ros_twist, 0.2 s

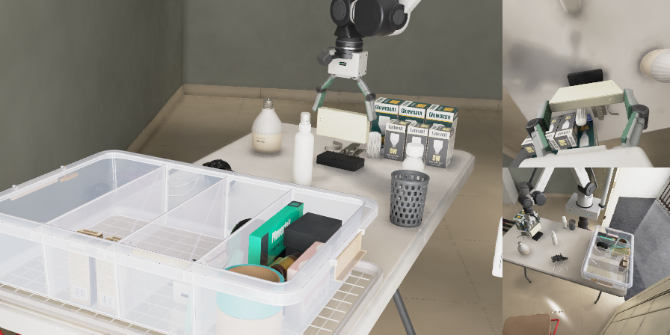R 577 -313 124, 0 0 -100, 99 -13 0, 124. Base. Camera 57 1287 538, 41 -86 -31, -90 -44 3

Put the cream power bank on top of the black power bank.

twist: {linear: {x: 0.000, y: -0.001, z: -0.040}, angular: {x: 0.00, y: 0.00, z: -0.02}}
gripper: {position: 0.086}
cmd_vel: {linear: {x: 0.000, y: 0.000}, angular: {z: 0.00}}
